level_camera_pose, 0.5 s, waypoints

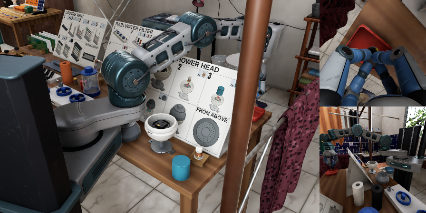R 353 573 1047, 0 100 0, -68 0 73, 15, tips 0 -16 157, 10 0 155, 0 17 157, -12 0 156. Base. Camera 1446, -1 51 86, 100 2 0
R588643512500600500432500573015t500500500i500500500m500500500r500500500 B500500500

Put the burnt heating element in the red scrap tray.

R588653512500600499432500573000t499532478i472497480m498456463r535497472
